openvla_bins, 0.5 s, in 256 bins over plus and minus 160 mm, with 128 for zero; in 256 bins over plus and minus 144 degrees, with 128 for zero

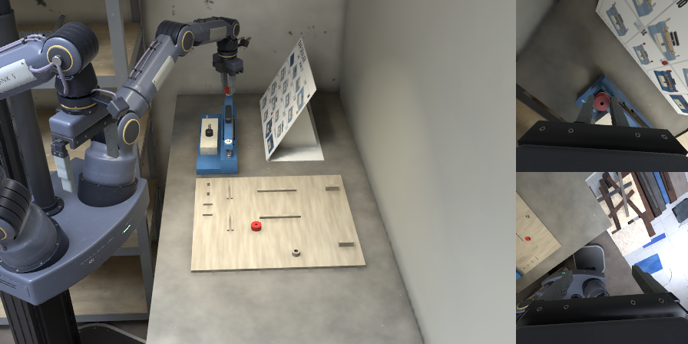R -294 -9 1107, -1 83 56, -45 50 -74, 110. L -104 -296 2211, 0 82 57, 69 41 -59, 28. Base. Camera 1138, 0 -83 -56

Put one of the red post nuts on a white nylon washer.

128 128 128 128 128 128 255 128 128 128 128 172 158 43 128 128 128
